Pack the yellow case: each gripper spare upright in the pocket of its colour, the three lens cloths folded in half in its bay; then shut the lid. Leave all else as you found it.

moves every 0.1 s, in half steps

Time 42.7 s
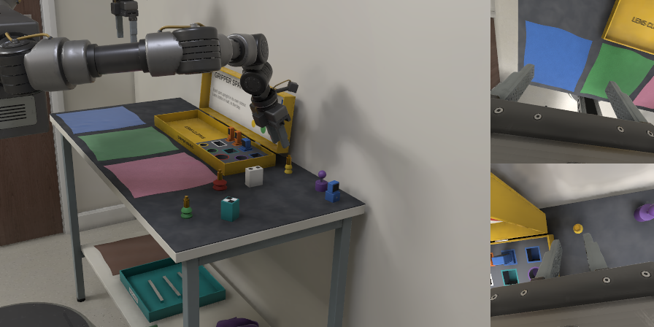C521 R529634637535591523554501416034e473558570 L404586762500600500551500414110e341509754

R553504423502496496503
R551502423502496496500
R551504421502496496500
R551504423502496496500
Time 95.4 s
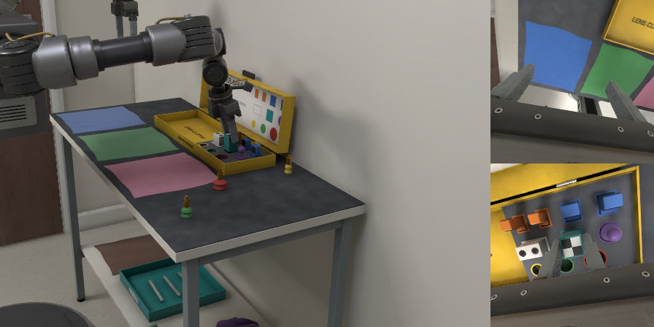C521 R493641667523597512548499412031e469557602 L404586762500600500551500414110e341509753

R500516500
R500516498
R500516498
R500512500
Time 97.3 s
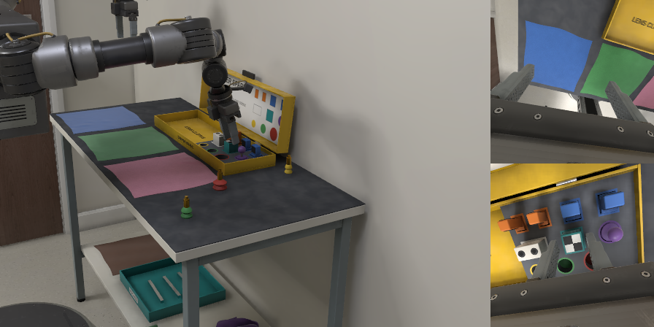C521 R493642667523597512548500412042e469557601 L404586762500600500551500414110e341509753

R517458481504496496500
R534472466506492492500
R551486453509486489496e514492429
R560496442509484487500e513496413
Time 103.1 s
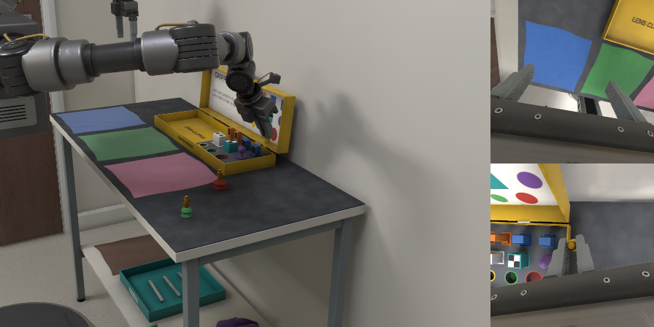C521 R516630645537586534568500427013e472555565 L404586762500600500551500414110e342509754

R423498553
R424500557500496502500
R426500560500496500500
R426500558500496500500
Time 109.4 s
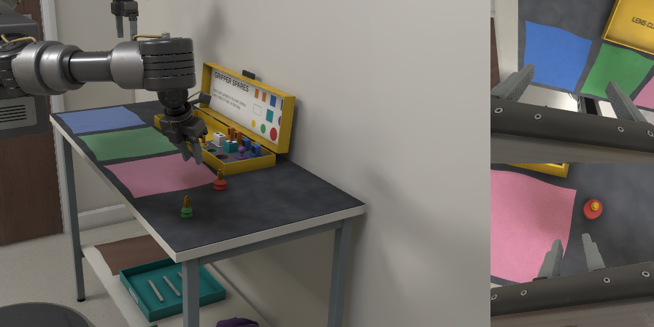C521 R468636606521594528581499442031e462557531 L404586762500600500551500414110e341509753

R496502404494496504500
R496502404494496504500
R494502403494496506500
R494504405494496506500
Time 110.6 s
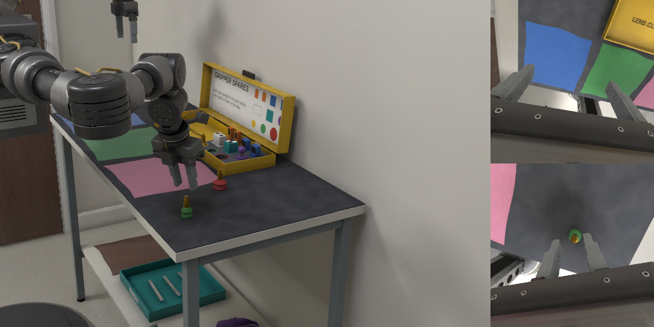C521 R466637570514596522585500447034e435568499 L404586762500600500551500414110e341509753

R502516498
R502528498
R502536498
R500540498
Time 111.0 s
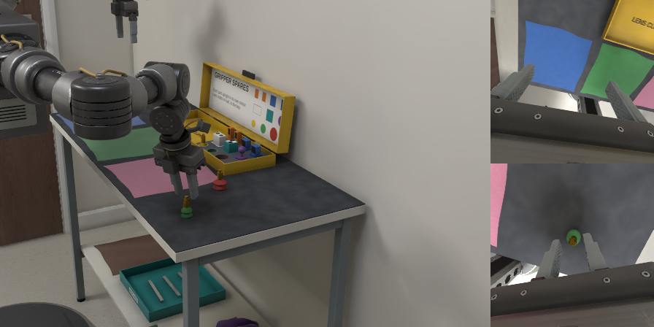C521 R467643570514597522585500447034e436569499 L404586762500600500551500414110e341509753

R500536500
R500526500
R500516500
R500508500
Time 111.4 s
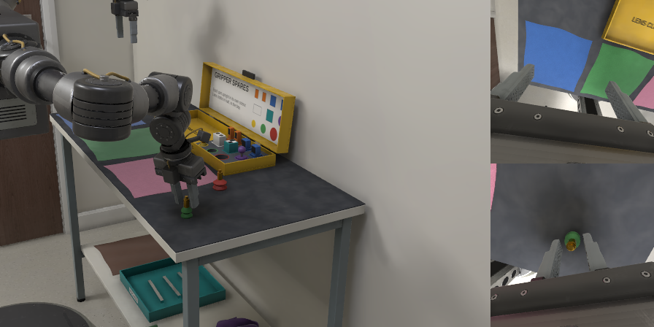C521 R467648570514597522585500447034e436570499 L404586762500600500551500414110e341509753

hold
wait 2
R500500500500500502495
hold
hold
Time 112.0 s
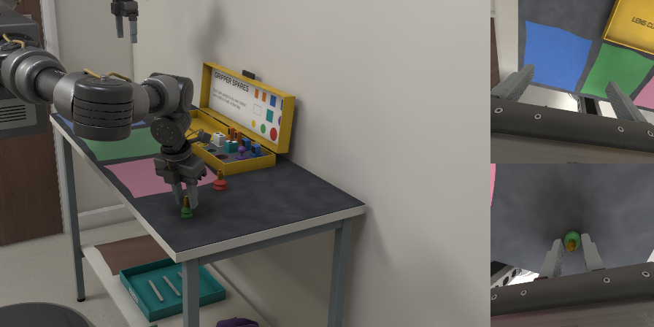C521 R467648570513597522585500447029e437570500 L404586762500600500551500414110e341509753

R498500500500502500495
hold
R500498500500500500495
hold
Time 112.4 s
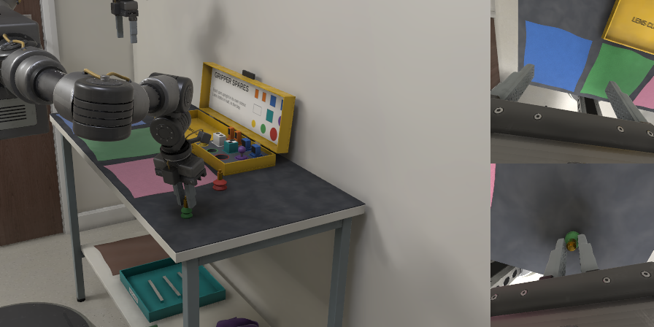C521 R467648570513597522584501446019e436570500 L404586762500600500551500414110e341509753

R500500500500500500495
hold
R500500500500500500496
hold
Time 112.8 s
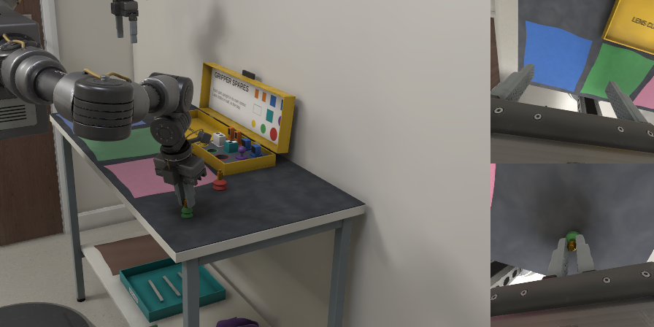C521 R467648570513597522584501446013e437570500 L404586762500600500551500414110e341509753

R500500500500500500496
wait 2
R500490500
R500480500
R500462500
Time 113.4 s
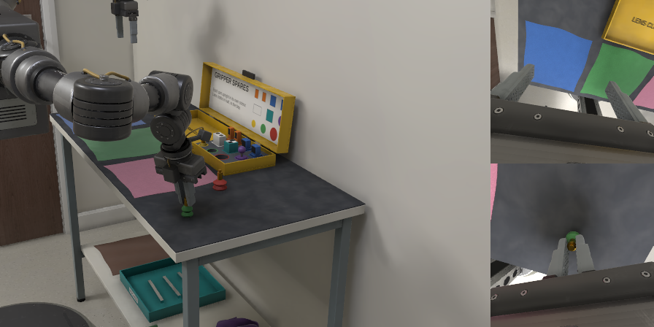C521 R467646570513597522584501446013e436569499 L404586762500600500551500414110e341509753

R498448502
R500440506
R501444514
R504456536498502500500e532468528
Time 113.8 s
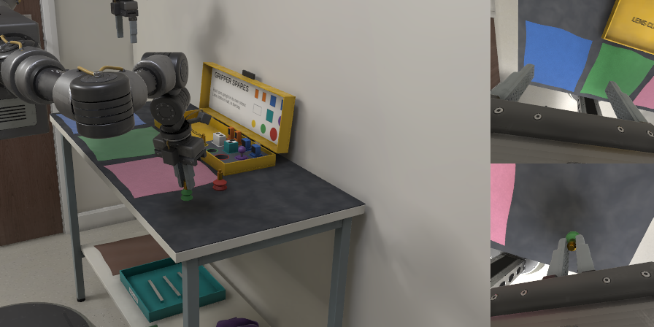C521 R467635571513597522584500446013e437567500 L404586762500600500551500414110e342509753

R507472557500506500500
R511484575500508500500
R511494589500508500500
R510498595500508500500
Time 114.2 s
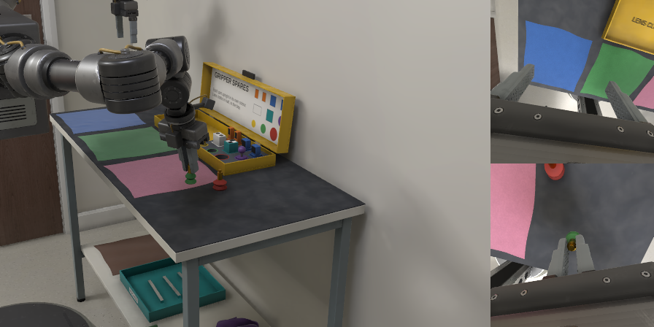C521 R469631585514597520582500442013e449559512 L404586762500600500551500414110e341509753

R510500595500508500500
R510500593502508498500
R510500593502508498500
R510498593502508500500
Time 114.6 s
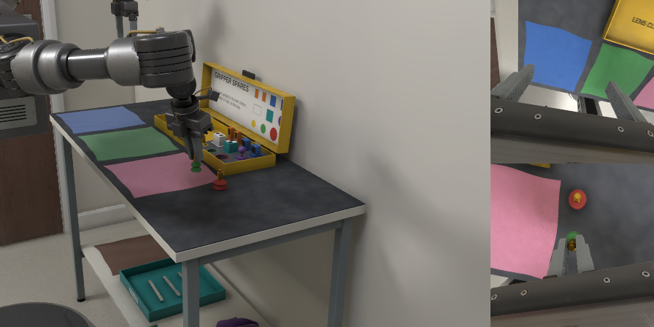C521 R471631604516597520578500438013e462553531 L404586762500600500551500414110e341509753

R510498593500508500500e540476603
R510498593500508500500e532474604
R510498593500508500500
R510498593500508498500
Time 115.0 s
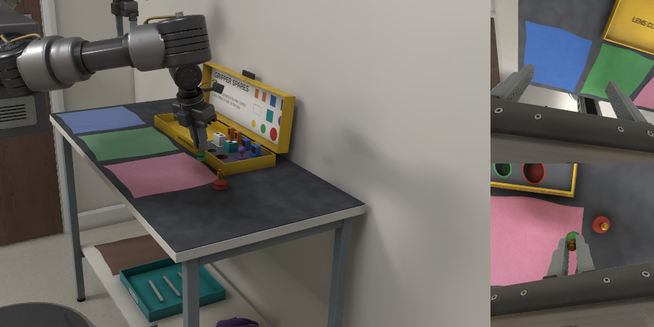C521 R473631621517597519575500434013e469549553 L404586762500600500551500414110e342509754

R510498591502508498500
R510498591502510500500
R510500591500510500500
R510500593500508498500
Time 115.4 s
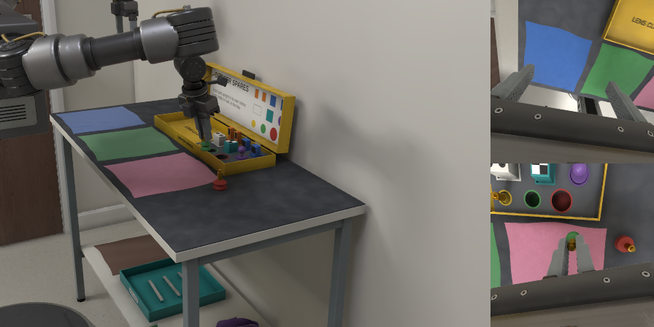C521 R476631642518597518570500428013e471548573 L404586762500600500551500414110e341509753

R510498593500508498500
R511500589502508500500e490496590
R509502583502508500500
R508512567
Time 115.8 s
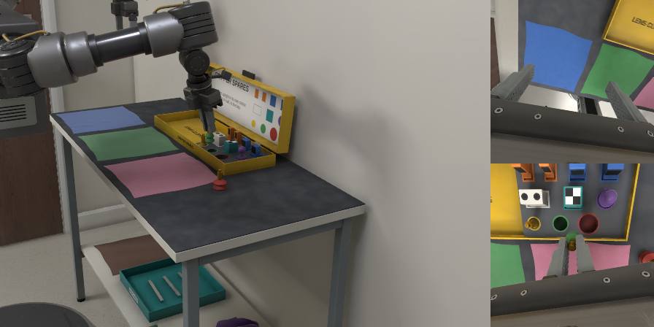C521 R478631660519597517566500425013e470548591 L404586762500600500551500414110e341509753

R507522549500504498500
R506532526
R503534512
R502528502
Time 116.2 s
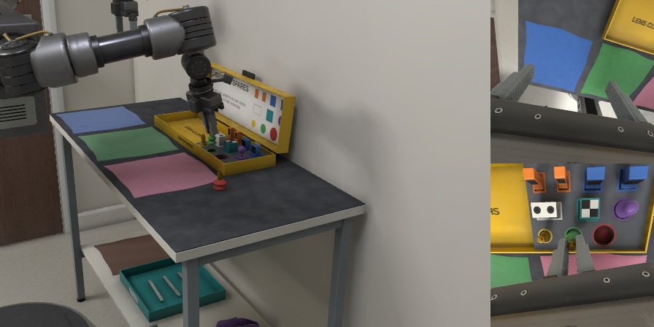C521 R479637667520597516564499423013e469552599 L404586762500600500551500414110e341509754

R500520500
hold
hold
R500500500
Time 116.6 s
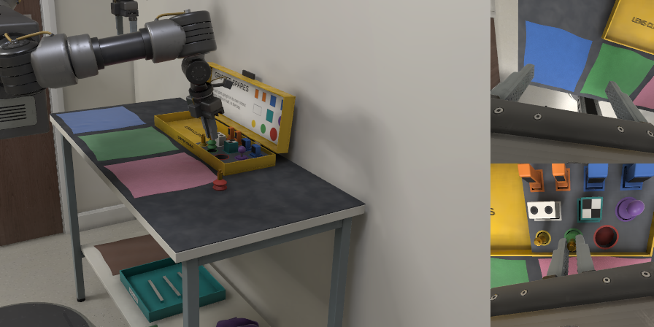C521 R479640668520597516564499423013e469554599 L404586762500600500551500414110e342509754

hold
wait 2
R500502500
R500504500
R500510500
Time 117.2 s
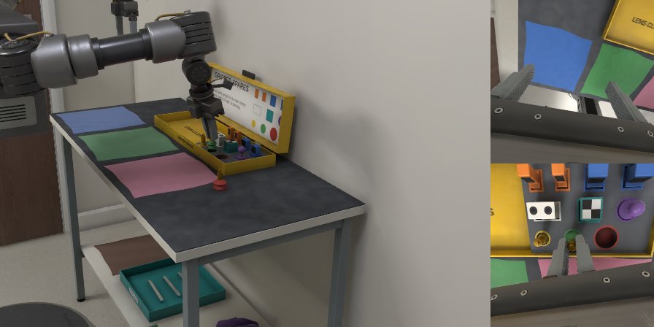C521 R479640668520597516564499423013e469554599 L404586762500600500551500414110e342509754

R500514500502500502500
R500516500
R500516500
R500516500
